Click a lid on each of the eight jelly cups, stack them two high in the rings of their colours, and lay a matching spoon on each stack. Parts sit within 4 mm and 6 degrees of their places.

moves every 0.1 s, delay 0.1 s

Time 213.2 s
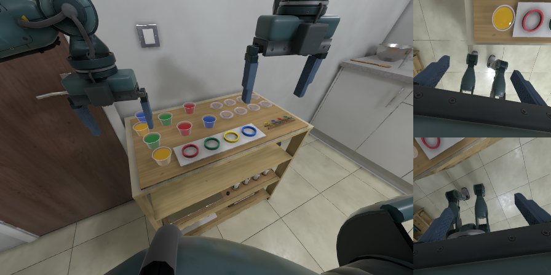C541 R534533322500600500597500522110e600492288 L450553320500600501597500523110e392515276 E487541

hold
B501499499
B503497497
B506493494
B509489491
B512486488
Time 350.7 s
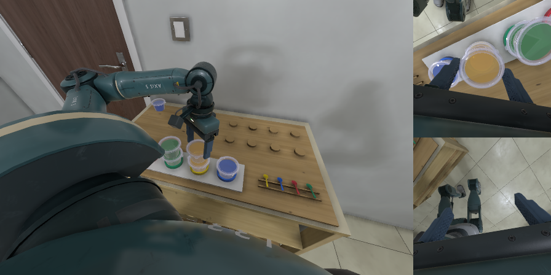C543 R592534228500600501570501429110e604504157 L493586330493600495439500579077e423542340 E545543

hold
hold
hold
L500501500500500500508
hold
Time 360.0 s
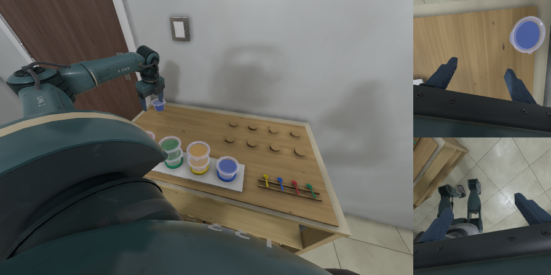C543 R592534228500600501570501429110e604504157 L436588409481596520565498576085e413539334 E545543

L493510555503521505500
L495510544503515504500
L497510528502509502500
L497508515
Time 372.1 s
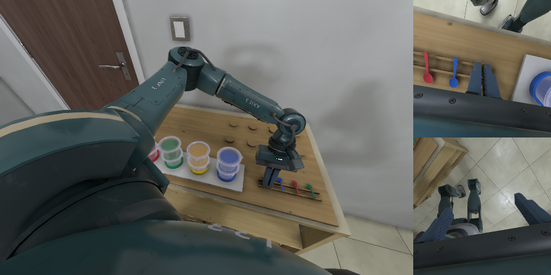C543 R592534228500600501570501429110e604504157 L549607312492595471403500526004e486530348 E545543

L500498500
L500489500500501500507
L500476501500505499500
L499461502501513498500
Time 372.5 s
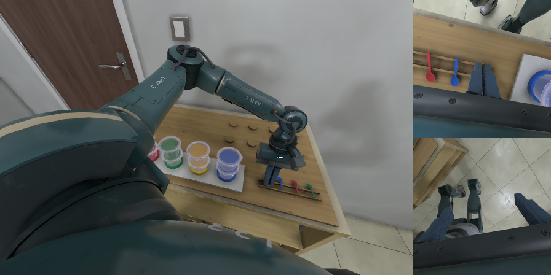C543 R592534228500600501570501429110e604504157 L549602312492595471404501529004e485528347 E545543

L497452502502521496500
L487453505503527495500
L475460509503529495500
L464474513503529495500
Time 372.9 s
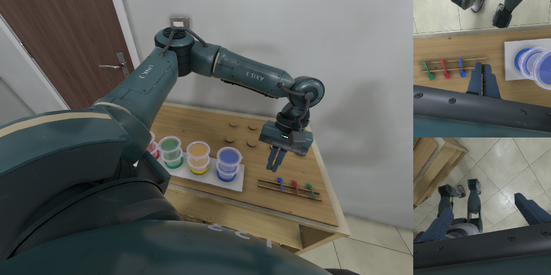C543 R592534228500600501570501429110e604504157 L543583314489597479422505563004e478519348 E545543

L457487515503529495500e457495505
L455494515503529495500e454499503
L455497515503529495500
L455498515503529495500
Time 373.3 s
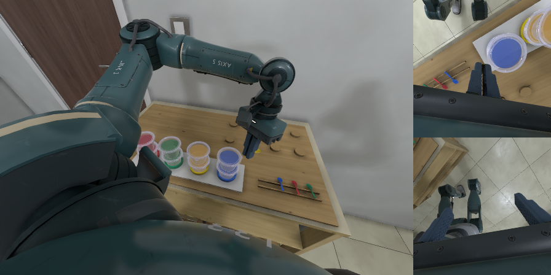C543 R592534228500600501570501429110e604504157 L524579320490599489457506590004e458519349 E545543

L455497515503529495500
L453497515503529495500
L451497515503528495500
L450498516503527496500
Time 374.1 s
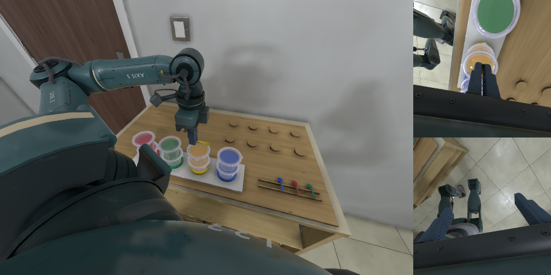C543 R592534228500600501570501429110e604504157 L488579331500600500525500597004e414535334 E545543

hold
L500500500
hold
L500501500
L500506500500501500500
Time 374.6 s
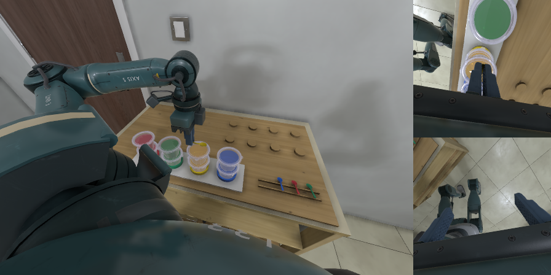C543 R592534228500600501570501429110e604504157 L487580332500600500526500597004e413536333 E545543

L500511500
L499512499
L499509500
L500505500
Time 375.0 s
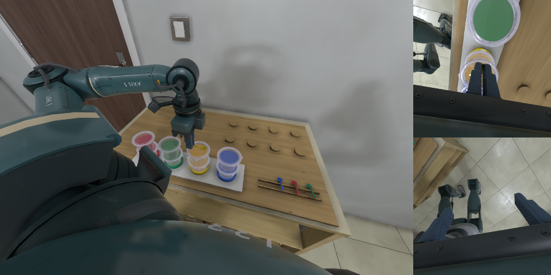C543 R592534228500600501570501429110e604504157 L487584331500600500526500596004e412537333 E545543

hold
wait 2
L500500500500500500512
hold
hold
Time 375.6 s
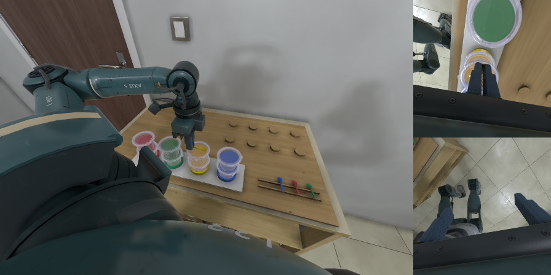C543 R592534228500600501570501429110e604504157 L487585331500600500526500596009e412537333 E545543

hold
L500496500
L500489500
L509486499499497500500
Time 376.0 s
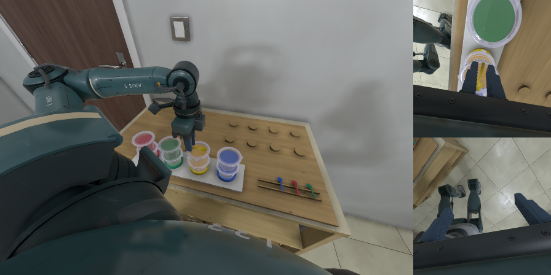C543 R592534228500600501570501429110e604504157 L487583331500600500526500596016e413536333 E545543

L524489495499492501500
L540494493499485503500e547475529
L551499490497478505500e561471531
L554502489497473505500e566474525
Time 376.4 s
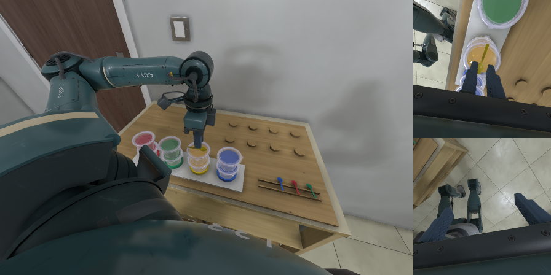C543 R592534228500600501570500429110e604504157 L499579329497600498510502599016e431527344 E545543

L552504489497472505500e564481517
L550503489497472505500e559487511
L548503490497472505500e556489505
L548504490497472505500
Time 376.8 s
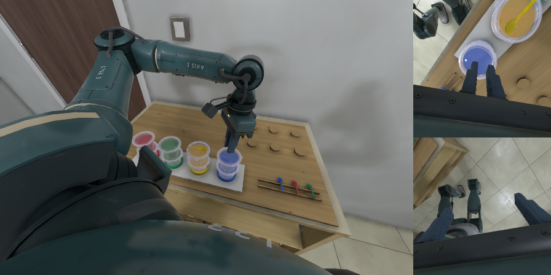C543 R592534228500600501570500429110e604504157 L522580325490599491468506595016e458520349 E545543

L548504490497472505500
L548503490497472504500
L548503490498472504500
L547509488498472505500
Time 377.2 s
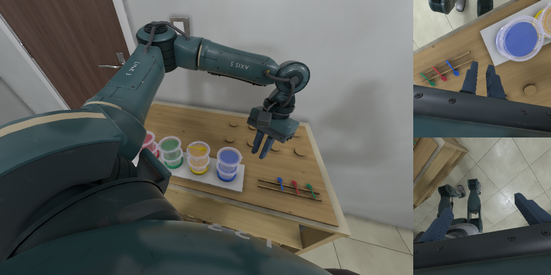C543 R592534228500600501570500429110e604504157 L543581321489598481431506572016e480519347 E545543

L546518485497472505500
L535528484497474505500
L519538484498477504500
L506537486498483502500
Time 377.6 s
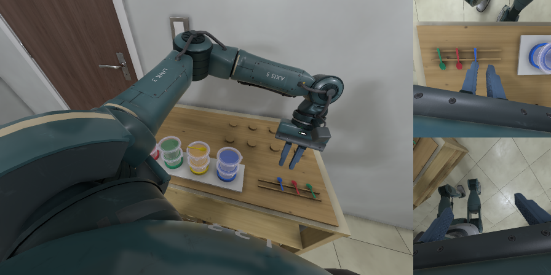C543 R592534228500600501570500429110e604504157 L560591314490596473408501539016e495526343 E545543

L499528490499490501500
L498517495500495501500
L499507498
hold
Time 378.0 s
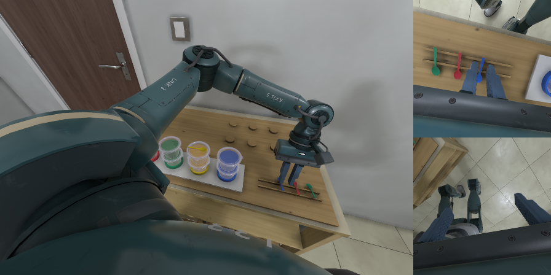C543 R592534228500600501570501429110e604504157 L561601311492595471403499526016e496529344 E545543

hold
L499507498e500501500
L498514497e503503499
L498515496
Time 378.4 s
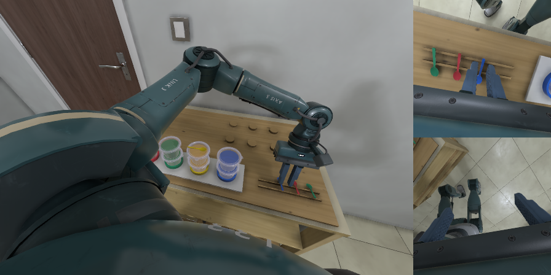C543 R592534228500600501570501429110e604504157 L560604310492595471403500526016e496530343 E545543

L499510497
L500505499
hold
L500500500
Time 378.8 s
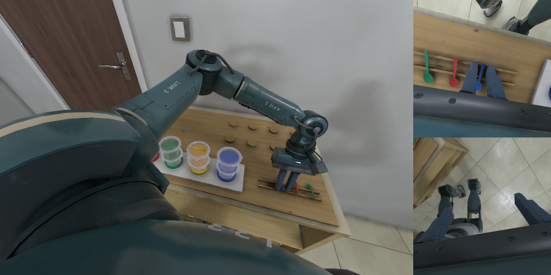C543 R592534228500600501570501429110e604504157 L560607309492595471403500526016e497531343 E545543

hold
L500500500500500499497
hold
L500500500500500500497
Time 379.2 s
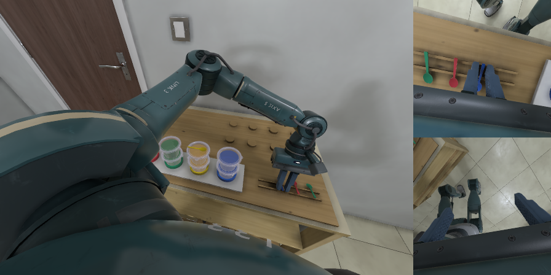C543 R592534228500600501570501429110e604504157 L560607309492595471403500526013e496531344 E545543

hold
L500500500500500500497
hold
L500500500500500500497
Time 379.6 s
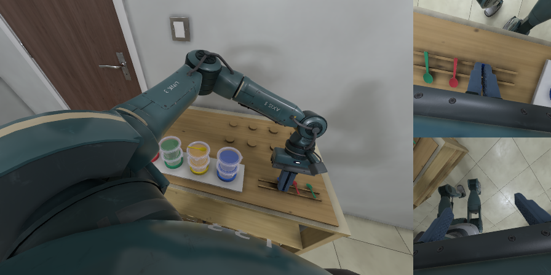C543 R592534228500600501570501429110e604504157 L560607309492595471403500526005e496531343 E545543

hold
L500498500
L499489501500503500507
L498479502501507499500
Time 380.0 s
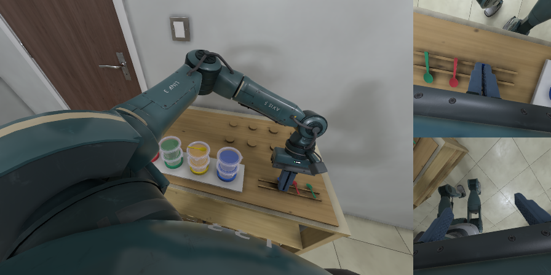C543 R592534228500600501570501429110e604504157 L560605309492595471404500528004e496530343 E545543

L492470503502515497500
L485465505502522496500
L478469508502526495500
L472476510503528495500
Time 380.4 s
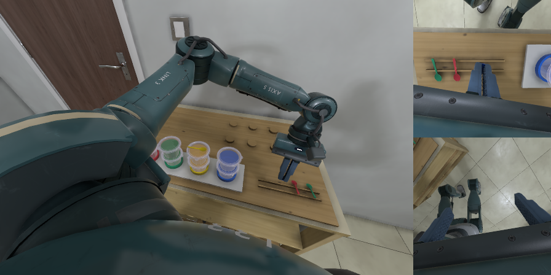C543 R592534228500600501570501429110e604504157 L554592311490597477417504555004e490523345 E545543

L470483511503528495500
L469486511503528495500
L469488511503527495500
L470489511503527495500
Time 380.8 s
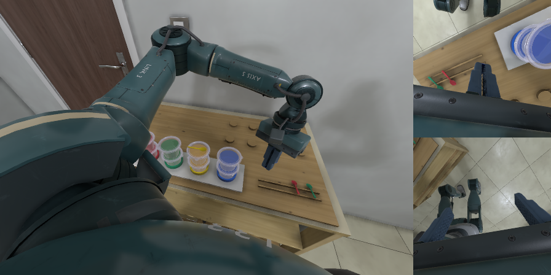C543 R592534228500600501570501429110e604504157 L540585316490599486447506585004e476520348 E545543

L469489510502528495500
L469488510502528495500e463497502
L468488511503527495500e461497500
L467488511503527495500
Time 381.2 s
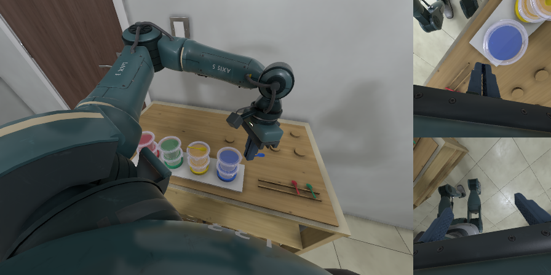C543 R592534228500600501570501429110e604504157 L526580320494600494487505599004e460519349 E545543

L465490512503527495500
L465493512503525496500
L474501509502517497500
L485507504501510499500
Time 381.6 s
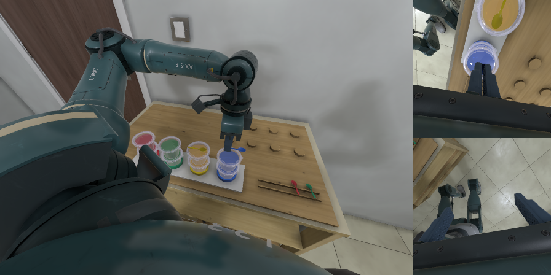C543 R592534228500600501570501429110e604504157 L512578325500600500522500598004e441524347 E545543

L494507502
L499503501500501500500
hold
hold
L500506499
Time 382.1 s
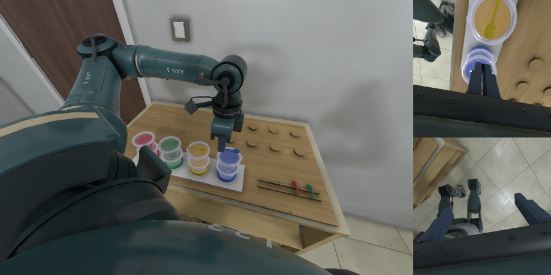C543 R592534228500600501570501429110e604504157 L511580325500600500526500597004e439525347 E545543

L500511499
L500512500
L500509500
L500505500
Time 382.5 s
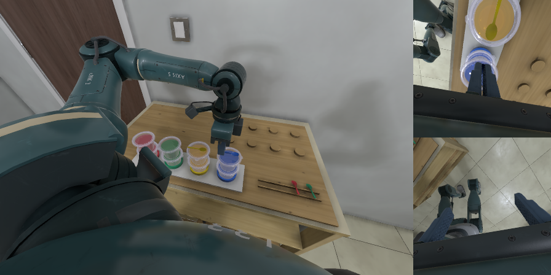C543 R592534228500600501570501429110e604504157 L511584325500600500526500597004e439526347 E545543

hold
hold
hold
L500500500500500500512
hold
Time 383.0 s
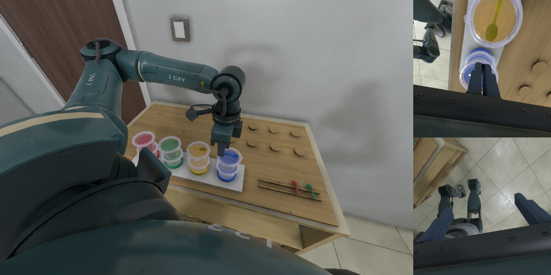C543 R592534228500600501570501429110e604504157 L511585325500600500526500597004e439527347 E545543

hold
hold
L500496500
L500489500
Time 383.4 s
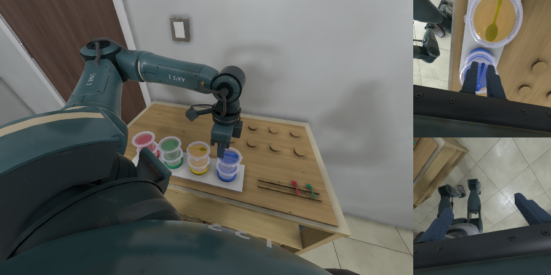C543 R592534228500600501570501429110e604504157 L511585325500600500526500597016e439527347 E545543

L506483498500496501500
L515480496499490502500e521483502
L526487494498483503500
L535500491497477504500
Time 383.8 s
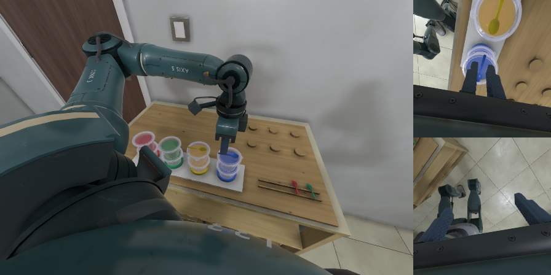C543 R592534228500600501570500429110e604504157 L515577324498600499515501599016e448520348 E545543

L538511489497474505500
L536514490497474506500
L535514490497474505500
L533513490498474504500
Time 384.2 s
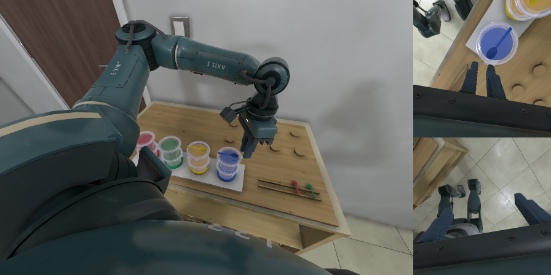C543 R592534228500600501570500429110e604504157 L531581320492599492477506597016e468519349 E545543

L533513491498473505500
L532513491497473505500
L533513491497474504500e532503493
L533513491497474505500
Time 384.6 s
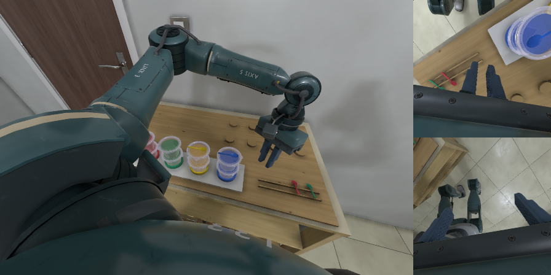C543 R592534228500600501570500429110e604504157 L546587316489598484440506579016e484521347 E545543

L535513490498474505500
L536515490498473505500
L536516489497474504500
L535519489497476504500
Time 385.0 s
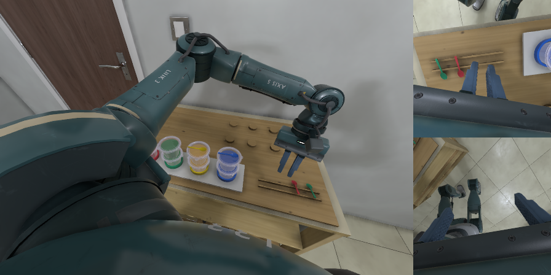C543 R592534228500600501570500429110e604504157 L561593312489596475413503549016e498525342 E545543

L528519490498481503500
L516517492499488502500
L506512495
L501506498500499500500
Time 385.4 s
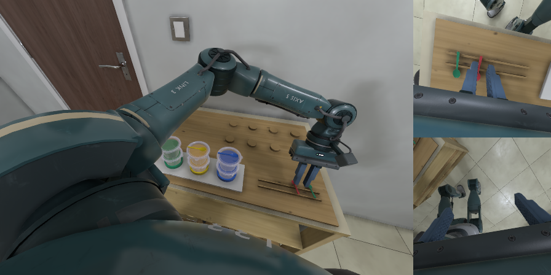C543 R592534228500600501570500429110e604504157 L571600308492595470404500526016e505530338 E545543

hold
hold
L500507498
L499514497
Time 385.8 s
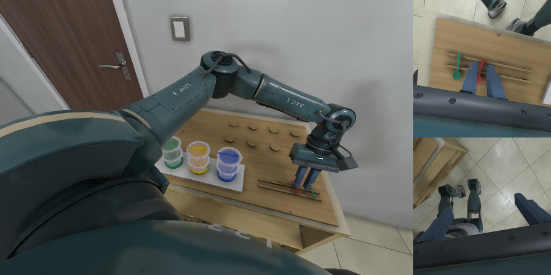C543 R592534228500600501570501429110e604504157 L572602308492595470403500526016e506531338 E545543

L498515496
L499510497
L500505498
hold
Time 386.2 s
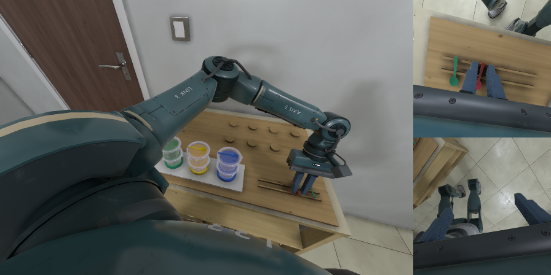C543 R592534228500600501570501429110e604504157 L571607306492595470404500526016e506534338 E545543

hold
hold
L500500500500499500497
hold
L500500500500500500497
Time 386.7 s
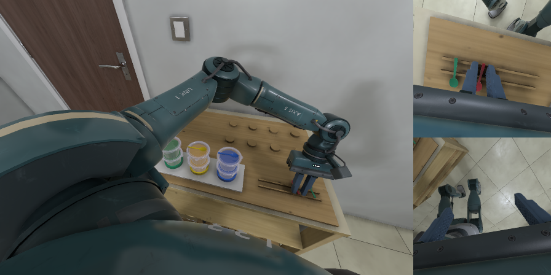C543 R592534228500600501570501429110e604504157 L571607306492595470403500526013e506534338 E545543

hold
L500499500500500500497
hold
L500500500500500500497
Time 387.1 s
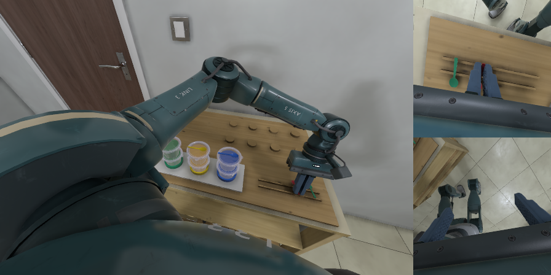C543 R592534228500600501570501429110e604504157 L571607306492595470403500526005e506533338 E545543

hold
L500494500
L500483501500500500507
L500468501501503499500
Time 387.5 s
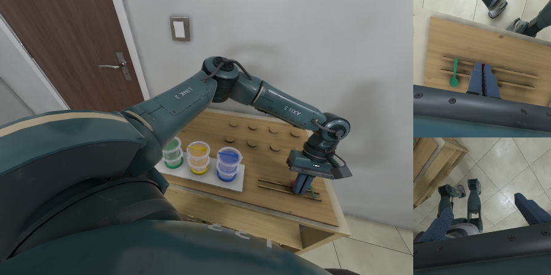C543 R592534228500600501570501429110e604504157 L571605306492595470403500526004e506532338 E545543

L500454501501508499500
L492447503501512498500
L478448508501515497500
L461461512501517497500
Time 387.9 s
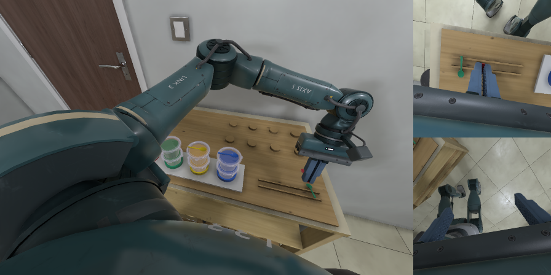C543 R592534228500600501570501429110e604504157 L568585307491596473408502538004e500521340 E545543

L447480516502519497500e453484517
L439494519502520497500
L437499519502520497500
L437501519502520497500
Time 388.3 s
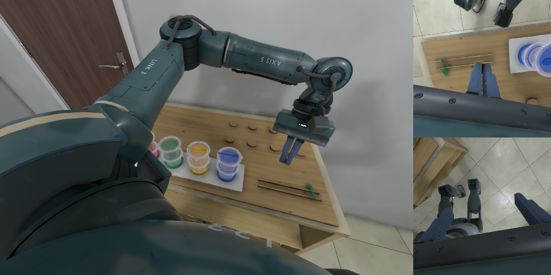C543 R592534228500600501570501429110e604504157 L545577314490597479423505563004e476517347 E545543

L436501519502521496500
L436501519502522496500
L437500519503522497500
L437500519503522497500e432514487
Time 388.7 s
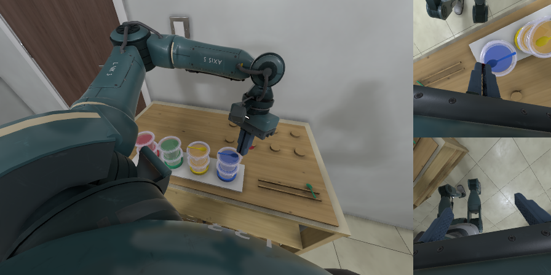C543 R592534228500600501570501429110e604504157 L518577322491599486447507584004e447522348 E545543

L437500519502522497500
L436501519502521497500
L436501520502521497500
L436500519502521497500
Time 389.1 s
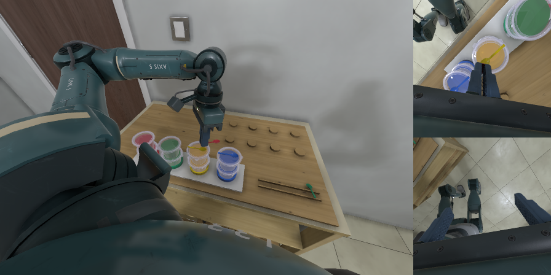C543 R592534228500600501570501429110e604504157 L490577330493599492477506597004e416534336 E545543

L436500518502520497500
L437500518502519497500
L437501518502518498500e464523444
L439501518502516498500e469507444
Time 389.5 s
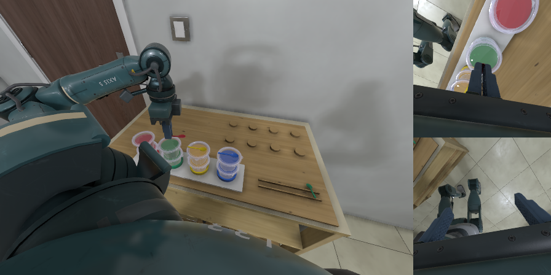C543 R592534228500600501570501429110e604504157 L463577338498600497507503600004e396548312 E545543

L443502516502514499500e476494449
L455503513501510499500e483488460
L470506509501505500500e490486473
L483507505501502501500e495488485
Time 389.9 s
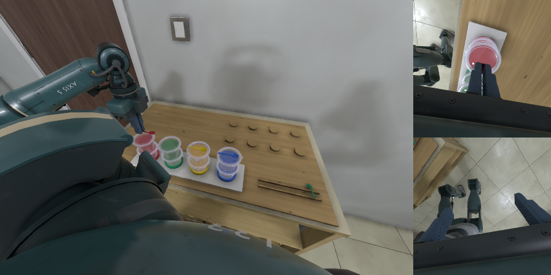C543 R592534228500600501570501429110e604504157 L442579344501600499525500597004e388544295 E545543

L493504502e497495493
hold
hold
hold
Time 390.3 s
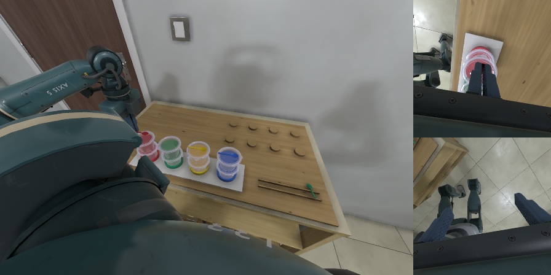C543 R592534228500600501570501429110e604504157 L439580344500600500526500597004e388543293 E545543

L501506500e499493498
L501512500e499490497
L500512500500501500500e498492495
L500509500
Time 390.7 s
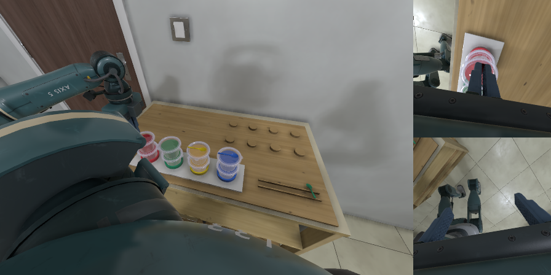C543 R592534228500600501570501429110e604504157 L439584344500600500526500597004e387540292 E545543

L500505500
hold
hold
L500500500500500500512
hold
